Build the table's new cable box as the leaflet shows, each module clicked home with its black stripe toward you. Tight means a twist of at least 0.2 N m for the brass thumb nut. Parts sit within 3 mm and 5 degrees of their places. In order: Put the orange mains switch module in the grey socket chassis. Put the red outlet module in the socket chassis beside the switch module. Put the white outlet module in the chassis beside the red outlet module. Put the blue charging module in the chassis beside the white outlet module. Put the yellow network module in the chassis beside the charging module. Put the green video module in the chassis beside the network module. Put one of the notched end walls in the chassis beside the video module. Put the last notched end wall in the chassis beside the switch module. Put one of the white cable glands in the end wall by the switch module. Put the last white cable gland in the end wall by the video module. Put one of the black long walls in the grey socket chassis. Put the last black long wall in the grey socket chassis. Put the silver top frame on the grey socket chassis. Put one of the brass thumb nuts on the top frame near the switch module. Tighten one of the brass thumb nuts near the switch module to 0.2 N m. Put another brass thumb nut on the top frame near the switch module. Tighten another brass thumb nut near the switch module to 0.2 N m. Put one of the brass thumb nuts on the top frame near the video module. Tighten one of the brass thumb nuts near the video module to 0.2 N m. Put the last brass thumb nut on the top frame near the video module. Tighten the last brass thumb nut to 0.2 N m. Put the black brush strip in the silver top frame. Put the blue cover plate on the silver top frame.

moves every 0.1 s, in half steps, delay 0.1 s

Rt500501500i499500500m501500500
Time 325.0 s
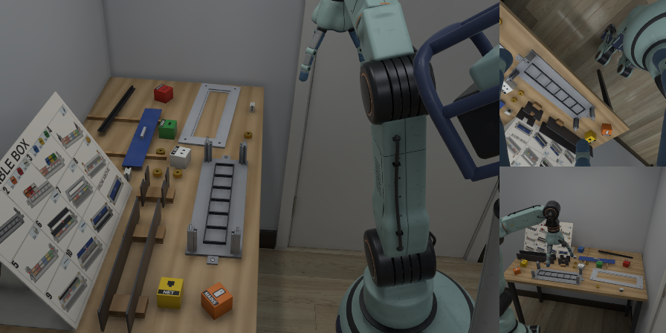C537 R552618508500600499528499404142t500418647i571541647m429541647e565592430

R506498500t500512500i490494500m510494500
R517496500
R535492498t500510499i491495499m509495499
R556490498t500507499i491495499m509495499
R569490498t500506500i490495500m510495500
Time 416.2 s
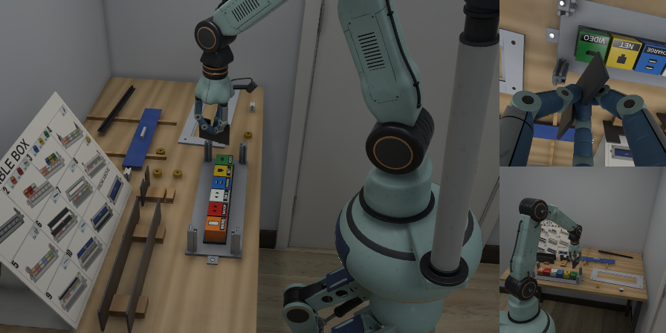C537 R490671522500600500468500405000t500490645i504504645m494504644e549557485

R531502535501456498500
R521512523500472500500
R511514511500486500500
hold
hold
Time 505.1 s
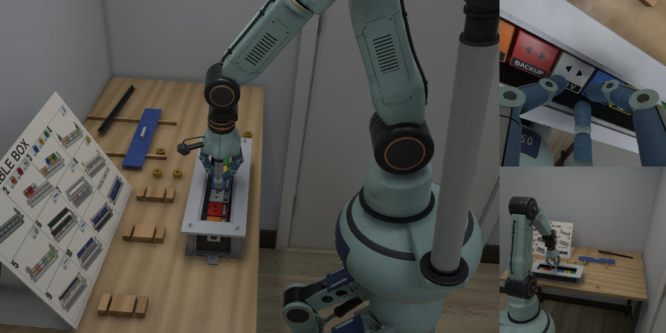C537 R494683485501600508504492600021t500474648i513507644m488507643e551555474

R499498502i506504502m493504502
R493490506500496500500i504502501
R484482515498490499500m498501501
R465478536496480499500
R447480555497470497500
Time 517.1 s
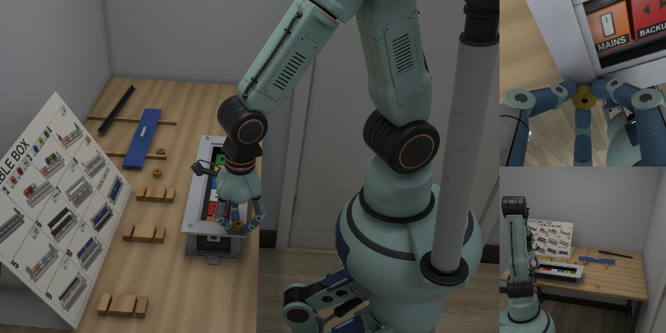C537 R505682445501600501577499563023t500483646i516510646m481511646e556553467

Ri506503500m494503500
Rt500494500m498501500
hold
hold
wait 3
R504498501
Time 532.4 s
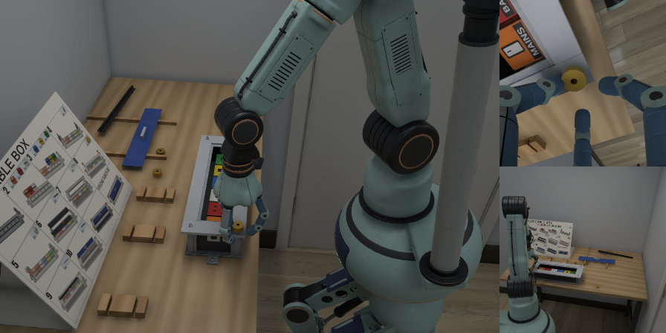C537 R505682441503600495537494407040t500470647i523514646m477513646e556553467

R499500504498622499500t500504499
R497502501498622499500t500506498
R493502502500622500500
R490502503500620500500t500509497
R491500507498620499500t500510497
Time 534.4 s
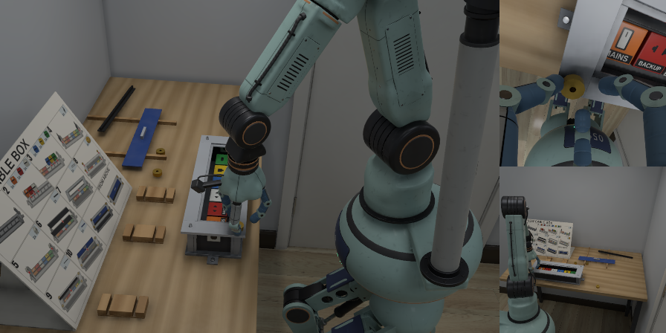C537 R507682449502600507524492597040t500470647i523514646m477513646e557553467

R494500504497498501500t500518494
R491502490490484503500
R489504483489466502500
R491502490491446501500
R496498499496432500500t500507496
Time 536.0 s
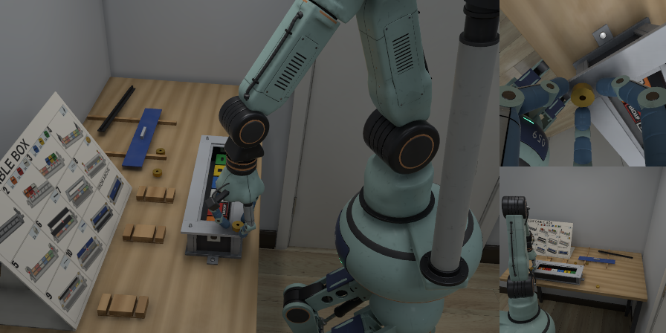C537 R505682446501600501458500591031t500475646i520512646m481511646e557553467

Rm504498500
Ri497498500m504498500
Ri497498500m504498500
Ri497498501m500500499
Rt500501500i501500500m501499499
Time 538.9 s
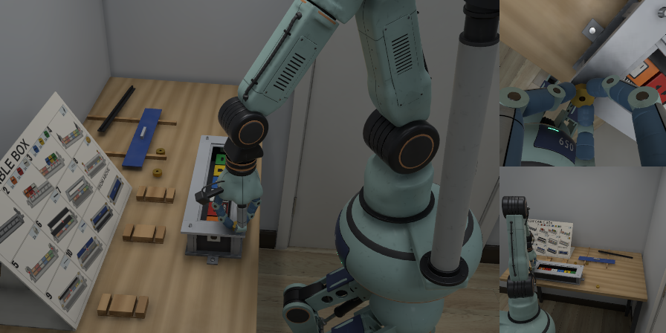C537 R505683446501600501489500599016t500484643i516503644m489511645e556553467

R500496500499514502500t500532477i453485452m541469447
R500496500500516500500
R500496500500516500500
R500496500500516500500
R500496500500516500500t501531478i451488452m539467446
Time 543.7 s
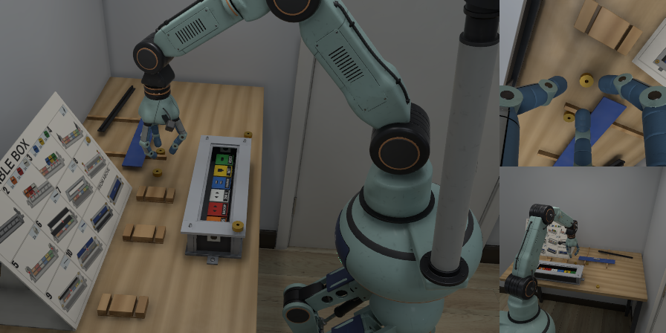C537 R455683511502600500400502500038t500473647i524513647m477514647e523576489

R491562512501488503500
R499536504
R500516500500500500500
hold
hold
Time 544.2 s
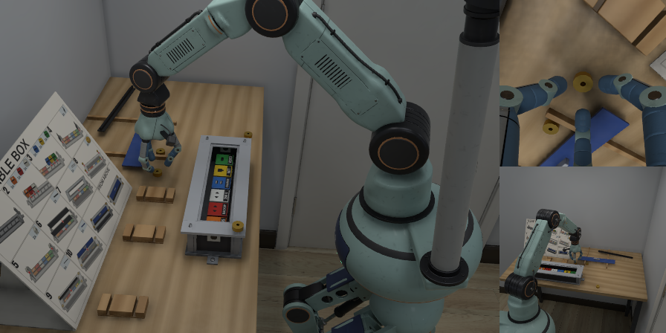C537 R453695514501600500400501491038t500473647i524513647m477514647e519581490

R501514498
R501528498
R500532500
R500530500
R500518500
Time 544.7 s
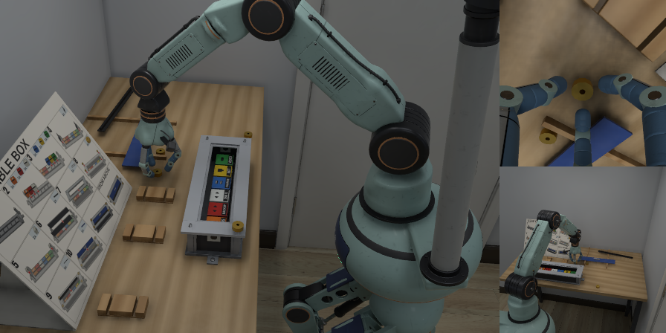C537 R453700514501600500400501491038t500473647i524513647m477514647e517583491

R500506500
hold
hold
Rt500505500i495497500m505497500
hold
Rt500505500i495497500m505497500
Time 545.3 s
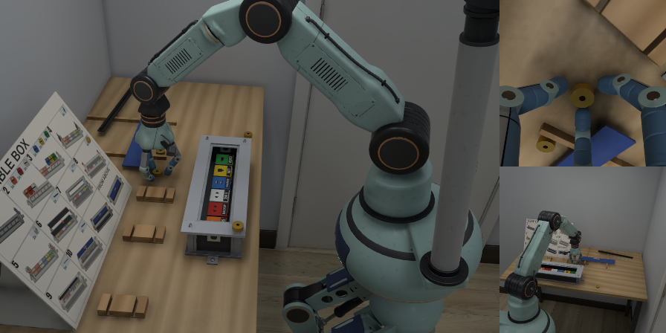C537 R453702514501600500400501491031t500477647i521511647m480512647e516584491

Rt500505500i494497500m505497500
Rt500505500i495497500m505497500
Rt500505500i494497499m505497499
Rt500501500i498499499m502499499
Rt500506497i490495495m510494495
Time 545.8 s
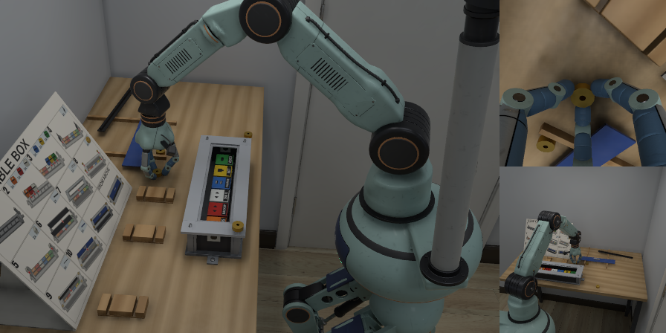C537 R453702514501600500400501491021t500481647i516509647m484509648e516584491

Rt500513493i483491490m517490490
Rt500517491i479488487m521488487
Rt500516492
hold
hold
Rt500513494i484489490m517489490
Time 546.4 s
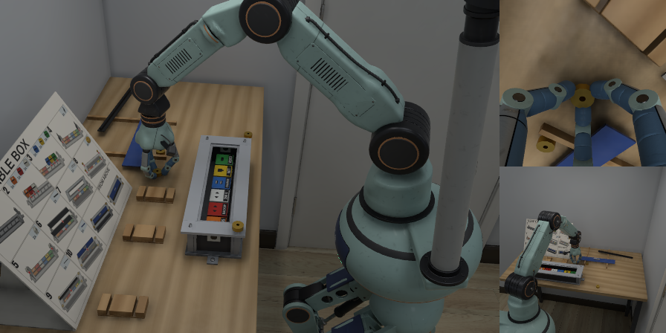C537 R453702514501600500400501491018t500483646i514509646m485509646e516584491

R500492500t500510495i487491492m514491492
R500480500
R502462494500492500500
R506446485500480500500t500511495
R513444471500464500500
R518458458500444500500
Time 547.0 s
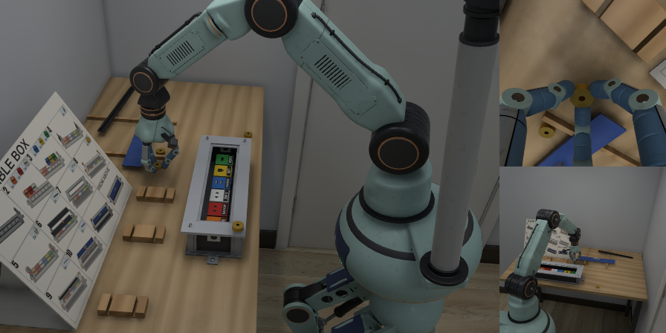C537 R453693512501600500402501481018t500482646i514508646m485508646e521578488

R522474448500432500500
R523482445500428500500t500512494i486491492m515491492
R524484443500424500500t500514493i484490490m517490490
R525484439501420498500t500515492i482488489m519489488
R526484437501418498500t500516492i481488488m520488488
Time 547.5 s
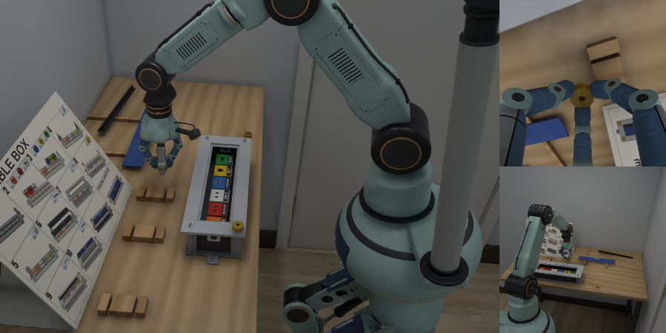C537 R459687499500600500429501430018t500482646i514508646m485508646e526571483

R526486437498418499500
R526486437498416499500
R526484437500416500500
R526484437500418500500
R526484437499418497500
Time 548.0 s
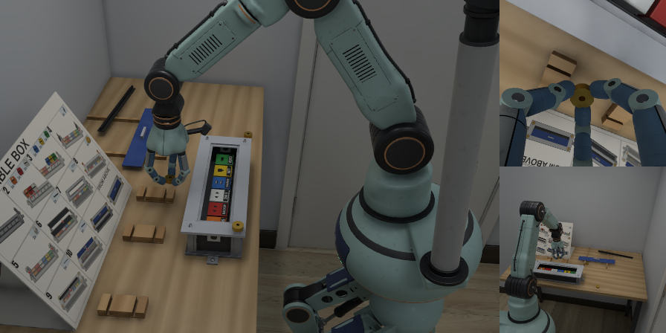C537 R466683482500600501499501400018t500482646i514508646m485508646e533565475

R525484439499418497500
R526484437500416500500
R526484437500418500500
R525484439498420499500
R526488443498422499500i482487488
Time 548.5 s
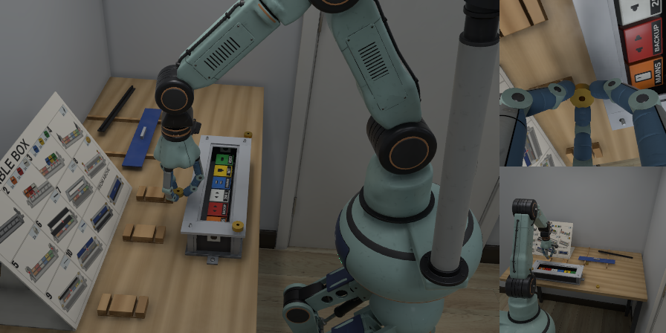C537 R473678463501600501575500434018t500482646i514508646m485508646e541560469

R523488445500426500500
R522494448500432500500
R520502454499438497500
R513508464498452499500
R508516478500470500500
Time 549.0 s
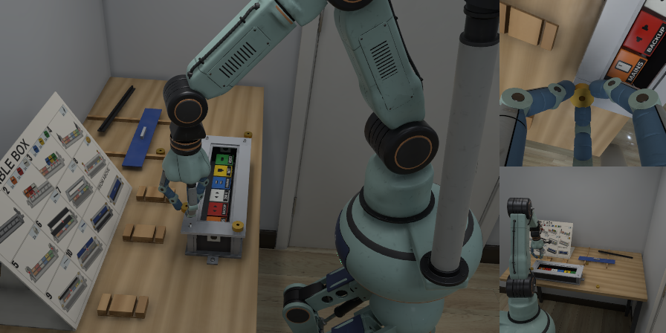C537 R479676450501600501599499487018t500482646i515508646m486508646e544558466

R506516489500486500500t500514494i484489491m516490491
Rt500511495i487491493m513491493
hold
hold
hold
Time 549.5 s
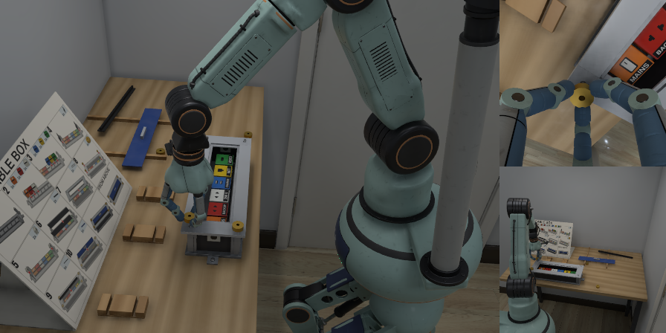C537 R480679447501600501600499502018t500482646i515508646m485508646e543559465

R500502500
R503504499
R504506500
R502506501
R500508500
R498508499
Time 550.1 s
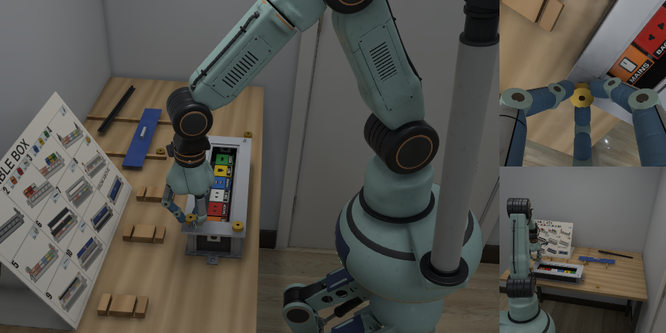C537 R481680447501600501600499502018t500482646i515508646m485508646e543559465

R500508500
R500508500500508500500
R500504500500548500500
R500500500500592500500
R500502500500614500500t500513494i486490492
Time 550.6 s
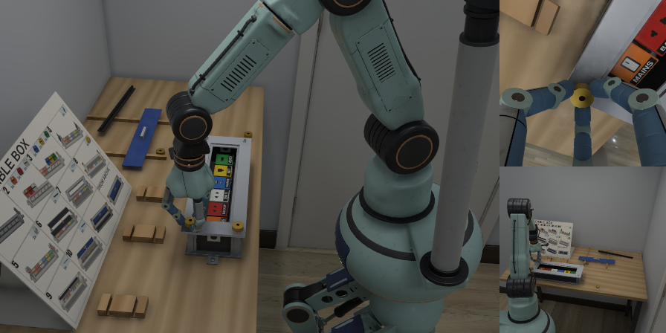C537 R481682446501600501597499477018t500482646i515507646m485508646e542560464

R500502500500616500500t500515493i484489491m516489491
R500502500500616500500t500516492i482488489m518488489
R500502500500618500500t500517491i481488488
R500502500500618500500
R499500502500616500500
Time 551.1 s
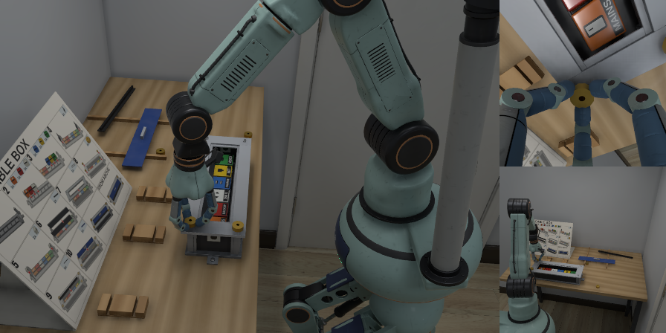C537 R480682446501600501535500406018t500482646i515507646m485508646e542560464

R499500502500618500500
R500502500500618500500
R500500500498618499500
R499500502498618499500
R499502502500618500500
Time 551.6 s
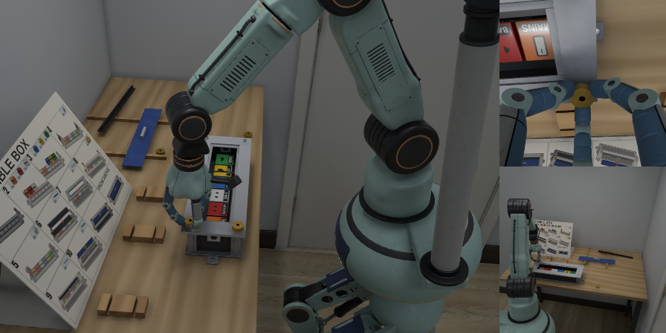C537 R480682447501600500425501434018t500483646i515508646m485508646e541560464

R500500500500618500500
R500500500500618500500
R500502500500618500500
R500500500500616500500
R500500500500618500500
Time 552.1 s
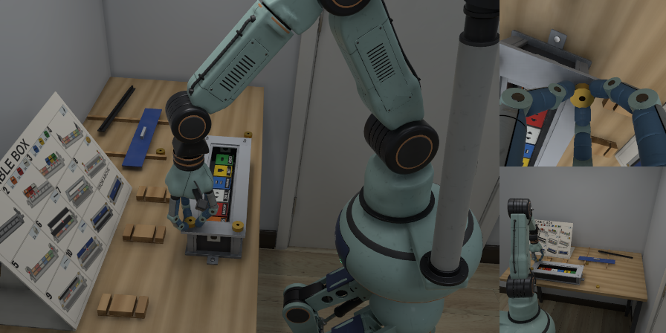C537 R480682447501600501404501527018t500483646i515507646m485508646e541560464

R500502500500618500500
R502500501500616500500
R502500501500618500500
R500502500500618500500
R500500500500618500500
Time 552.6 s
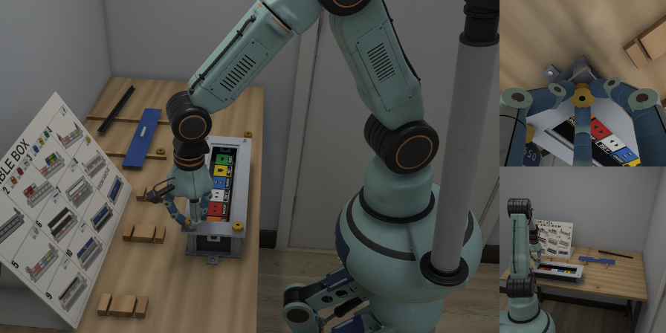C537 R481682447501600500491500600018t500483646i515507646m486508646e542560464

R500500500502618501500
R500502500502616501500
R500500500500608500500
R500500500500568500500
R500502500500524500500
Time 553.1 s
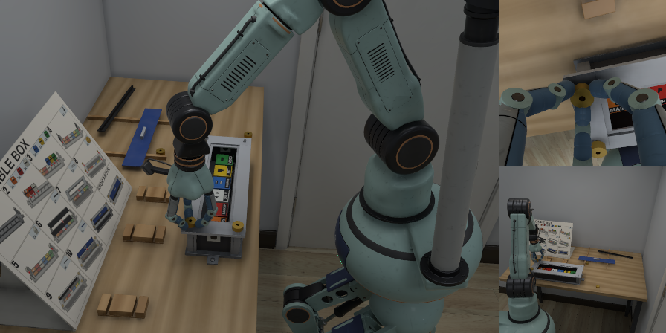C537 R481682447501600501577499564018t500482646i515507646m485508646e542560464

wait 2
R500500500500500500500t500508496i490494495m509493495
Rt500501500i499500500m501500500
Rt500498500i502501500m498501500
Rt500496500i503502500m497502500
Rt500492500i508505500m492504500
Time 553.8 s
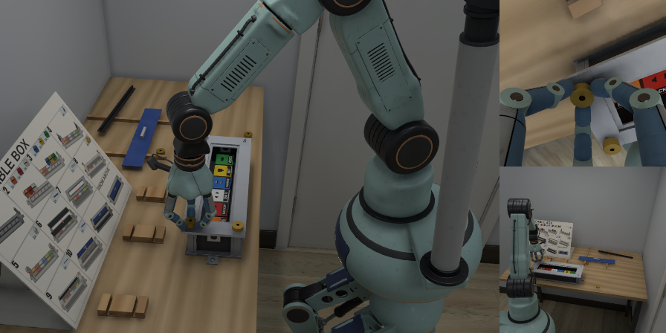C537 R481682447501600501583499555023t500480646i517509647m483510647e542560464

Rt500492500m492504500
Rt500496500i505504500m495503500
hold
R500500500500474500500i500501500
R497498501503428499500
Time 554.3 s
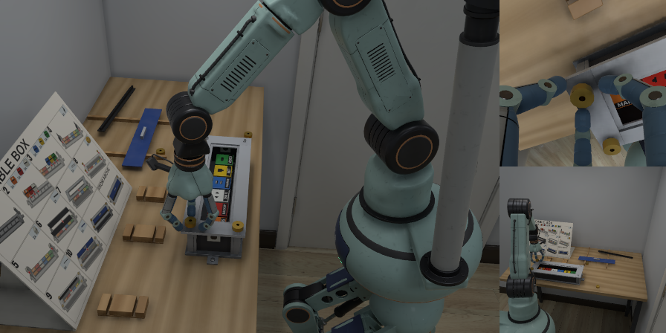C537 R481682447501600501579499561038t500473646i524514647m477513647e542560464

R498496499503396497500
R498496499503384497500
R500498500505382498500
R502500501504382500500
R504500501504384501500
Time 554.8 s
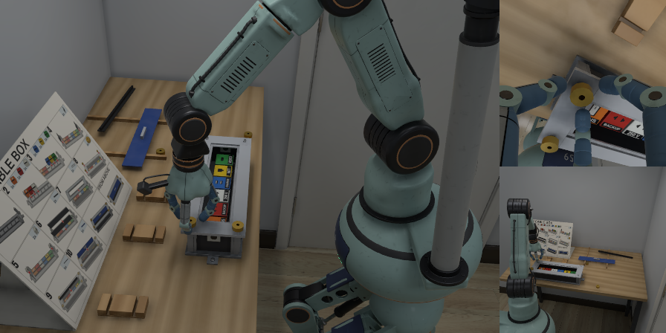C537 R481682447501600505498495600038t500473646i524514647m477514647e541560464

R506498507504382501500
R507498511504384501500
R498500516502384501500
R490500515500382500500
R482500513500384500500
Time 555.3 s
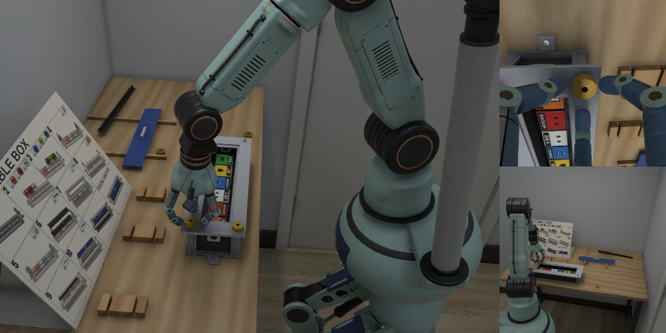C537 R481681449495600504410493543038t500473646i524514647m477514647e545558465

R477500504500382500500
R474500496500382500500
R475500486500382500500
R479500477500382500500
R490500470500382500500
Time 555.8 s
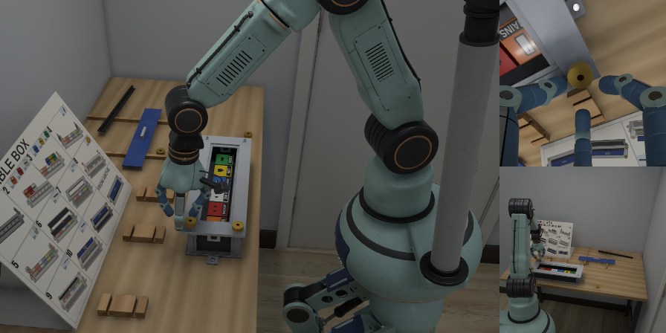C537 R474681448496600496428494431038t500473646i524514647m477514647e540561465

R510502467500382500500
R517500479500436500500
R508498501500528500500
R503500514500594500500
R506502517500616500500t500502500
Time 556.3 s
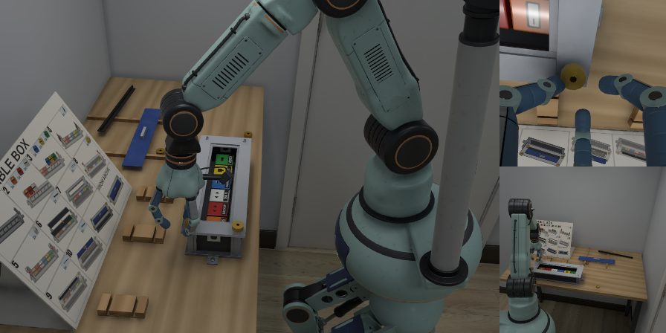C537 R475681444497600495451494413039t500472647i524514647m477514647e540561465

R508500514500622500500
R507500509500622500500
R504500506500622500500t500504499
R502500505500620500500t500505499
R502500505499620502500t500506498
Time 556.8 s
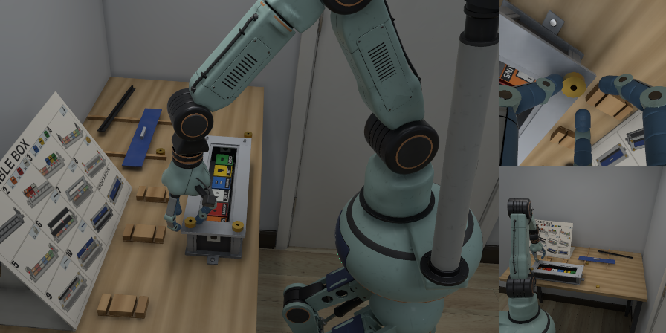C537 R477682448495600502401494515040t500470648i524514647m477514647e542559465

R500500504499620502500t500507498
R500500504499620502500
R498500506500622500500t500508498
R499500508502620501500t500509497
R500500511502620501500
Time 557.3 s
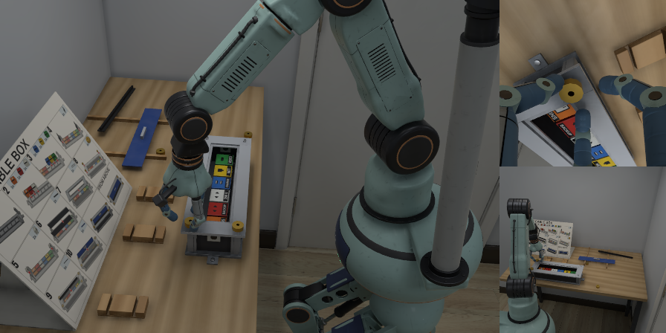C537 R479682449499600507468493594040t500470648i524514647m477514647e541560464

R506500513502622501500t500510497
R510500514500620500500
R514500514500620500500t500510497
R518500513502618501500t500510497
R510500512
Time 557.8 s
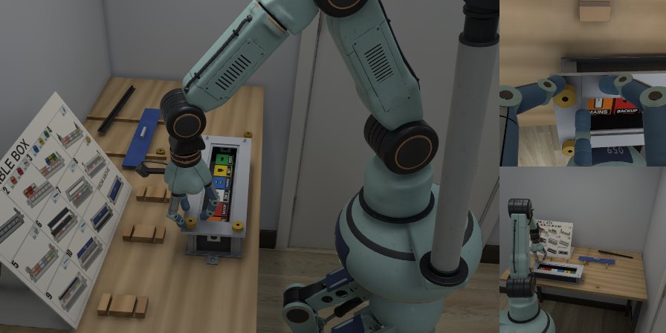C537 R481682452505600505570492571039t500472647i524514647m477514647e541560465

R487500512501476498500t500509497
R474502501501408498500
R474502484500384500500
R485500471499382502500t500495502
R499498470500384500500t500493502
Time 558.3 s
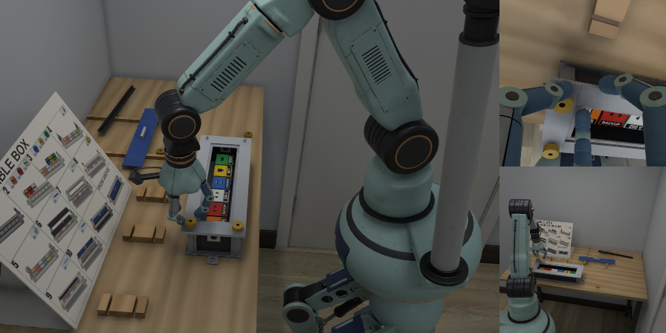C537 R477682451502600507519492598033t500481644i524514647m477514647e539562464

R511500476500382500500t500493502
R518500487500382500500
R520500499500382500500
R516500508498384499500
R507500515498384499500
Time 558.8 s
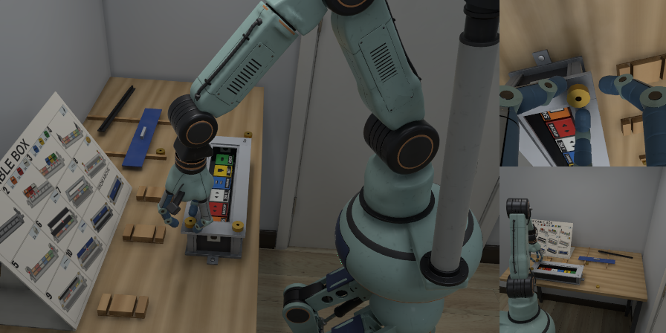C537 R480682447495600505421493561038t500473647i524514647m477514647e543559463

R495500518500384500500
R484500513500382500500
R474500505500382500500
R472500494500382500500
R473500481500382500500
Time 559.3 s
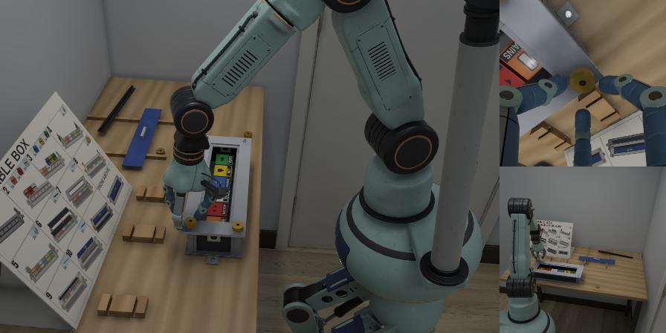C537 R477682449494600497409494458038t500473647i524514647m477514647e543559466

R487500472502382501500
R508500467502382501500
R515500478500436500500
R508500501500530500500
R503502514500594500500
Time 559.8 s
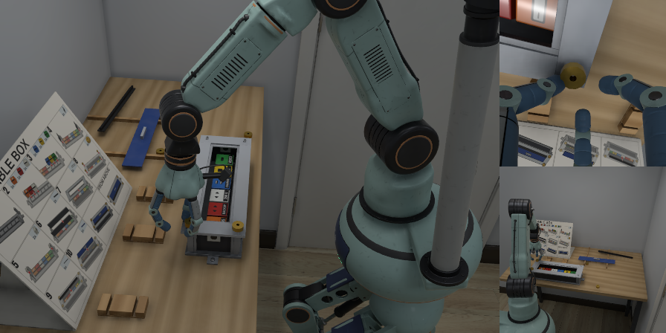C537 R475682444498600495459494409039t500471647i524514647m477514647e540561464

R504500517500616500500t500502500
R508500514500622500500t500503499
R507502509500622500500t500504499
R506500507500620500500t500505499
R502500505499620502500
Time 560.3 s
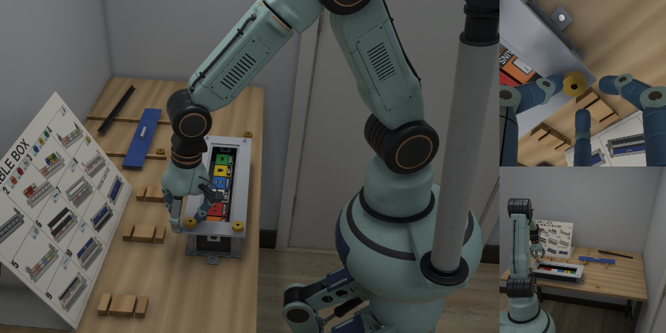C537 R477682448495600501400495493040t500470647i524514647m477514647e542560465

R501500503499620502500t500506498
R500500504499622502500t500507498
R500500506499620502500
R500500506500622500500t500508498
R499500508502620501500t500509497
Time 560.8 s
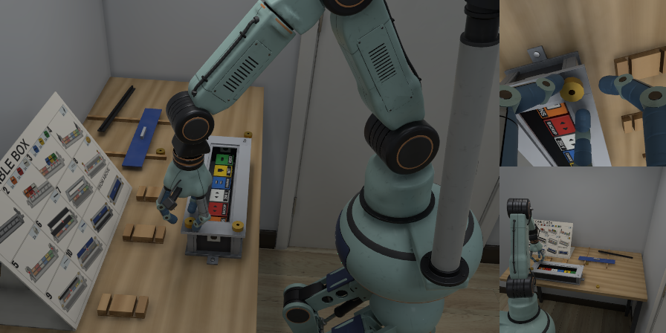C537 R479682449498600506448494585040t500470647i524514647m477514647e542560464

R500500511502622501500t500509497
R504502512502622501500t500510497
R510502514500618500500
R514500514500618500500t500510497
R518500513502620501500t500510497
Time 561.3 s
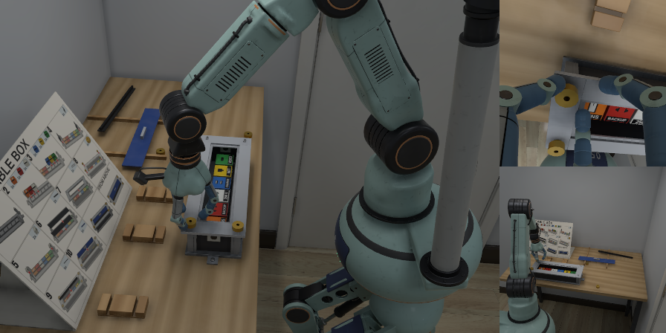C537 R480682451504600506544493590039t500471647i524514647m477514647e540561464

R518500509502592501500
R513500505501546498500t500509497
R507500503501514498500
hold
hold
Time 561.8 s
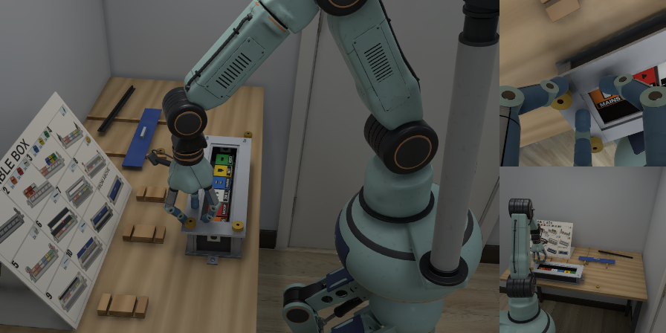C537 R482682452507600504583492555037t500475646i524514647m477514647e541560465

R502500501500492500500t500506498
R488500504500452500500t500505498
R474500505500408500500
R471500491500386500500t500502499
R479500475500384500500t500498501
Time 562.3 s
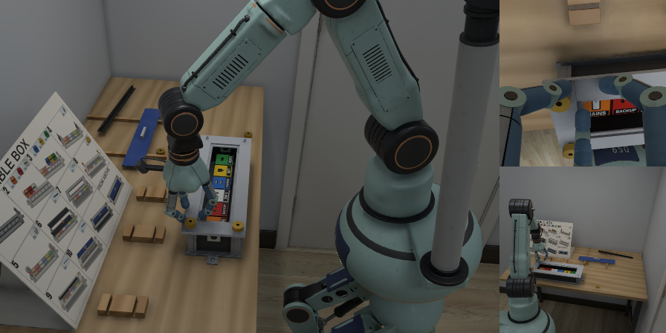C537 R478682452504600507540492591034t500479644i524514647m477514647e539561464

R494500470500382500500t500495502
R506500472500382500500t500495502
R513500482500382500500t500496501
R518500492500384500500
R516500504498384499500
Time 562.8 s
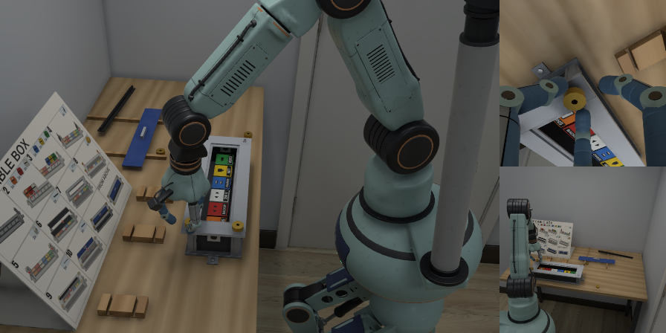C537 R478682446497600507445493583038t500474647i524514647m477514647e541561463

R512500513498382499500
R500500517500384500500
R490500515500384500500
R479500509500384500500
R474500501500380500500
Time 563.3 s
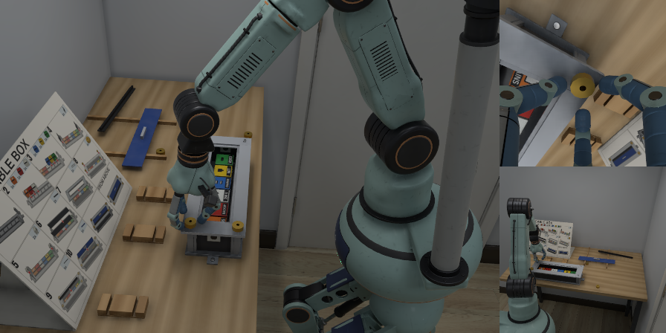C537 R479682449494600500401494490038t500473647i524514647m477514647e544559466

R473500488500382500500
R478500474500384500500
R497500469500382500500
R515500471500400500500
R514500490500480500500
